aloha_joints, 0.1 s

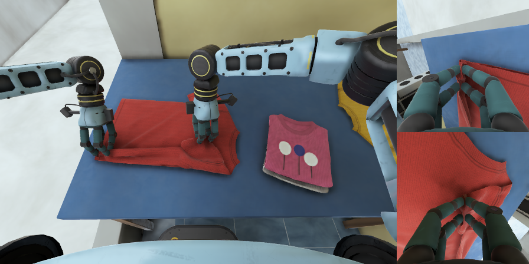R joints 102 14 -112 86 121 -80 -133, 407 -17 32, -32 1 -95, -91 -29 31, 0, tips 18 -4 131, 19 10 133, -19 10 133, -19 -6 133. L joints 106 54 -122 98 -62 97 33, 363 283 30, -57 0 -82, 82 -7 -57, 0, tips 19 5 131, 19 -10 132, -19 -11 131, -19 4 131. Torso joints 591. Base. Head 0 56. Camera 125 1 478, 56 0 -83, 0 -100 0
[1.851, 0.944, -2.136, 1.709, -1.075, 1.697, 0.581, 0.00, 0.019, 0.005, 0.131, 0.019, -0.010, 0.132, -0.019, -0.011, 0.131, -0.019, 0.004, 0.131, 1.787, 0.251, -1.952, 1.508, 2.118, -1.396, -2.326, 0.00, 0.018, -0.004, 0.131, 0.019, 0.010, 0.133, -0.019, 0.010, 0.133, -0.019, -0.006, 0.133, 0.591, 0.000, 0.000, 0.000, 0.000, 0.978]

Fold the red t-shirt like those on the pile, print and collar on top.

[1.847, 0.939, -2.135, 1.701, -1.074, 1.698, 0.577, 0.00, 0.019, -0.024, 0.111, 0.019, 0.033, 0.098, -0.019, 0.029, 0.101, -0.019, -0.034, 0.099, 1.767, 0.237, -1.950, 1.461, 2.125, -1.415, -2.353, 0.00, 0.019, 0.025, 0.111, 0.019, -0.034, 0.097, -0.019, -0.035, 0.097, -0.019, 0.038, 0.095, 0.591, 0.000, 0.000, 0.000, 0.000, 0.978]
